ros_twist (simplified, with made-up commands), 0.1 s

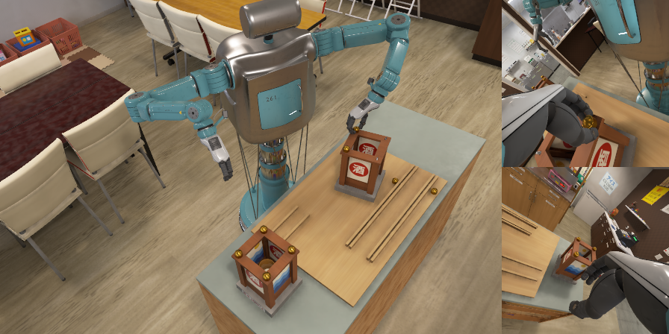R 400 -361 1156, 0 0 -100, 100 0 0, 46, tips 15 16 124, 21 77 125, 5 77 125. L 359 221 1055, 0 0 -100, -6 100 0, 23, tips 15 -28 124, 24 -65 126, 6 -66 125. Base. Camera 1279 -565 2101, -65 22 -73, 42 90 -10

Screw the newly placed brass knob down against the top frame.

right_twist: {linear: {x: 0.000, y: 0.000, z: 0.000}, angular: {x: 0.00, y: 0.00, z: 0.00}}
right_gripper: {position: 0.046}
right_thumb: {thumb_x: 0.000, thumb_y: 0.000, thumb_z: 0.000}
right_index: {index_x: 0.000, index_y: 0.000, index_z: 0.000}
right_middle: {middle_x: 0.000, middle_y: 0.000, middle_z: 0.000}
left_twist: {linear: {x: 0.000, y: 0.000, z: 0.000}, angular: {x: 0.04, y: -0.01, z: -0.99}}
left_gripper: {position: 0.022}
left_thumb: {thumb_x: 0.007, thumb_y: -0.012, thumb_z: -0.005}
left_index: {index_x: 0.001, index_y: 0.009, index_z: -0.004}
left_middle: {middle_x: 0.000, middle_y: 0.000, middle_z: 0.000}
cmd_vel: {linear: {x: 0.000, y: 0.000}, angular: {z: 0.00}}
